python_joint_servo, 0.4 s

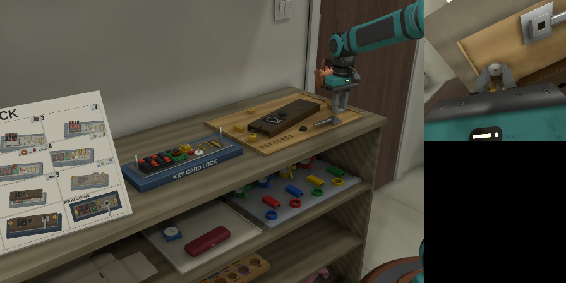R joints 36 1 112 0 68 -10, 526 -341 23, 0 0 -100, 45 89 0, 27. Base. Camera 32 1051 592, 54 -72 -43, -81 -59 -4
arm.servo_j([0.632, 0.009, 1.950, 0.001, 1.185, -0.167])
arm.gripper.move(0.027)
base.move(0.000, 0.000, 0.000)

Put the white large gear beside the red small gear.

arm.servo_j([0.631, -0.005, 1.913, 0.001, 1.236, -0.166])
arm.gripper.move(0.016)
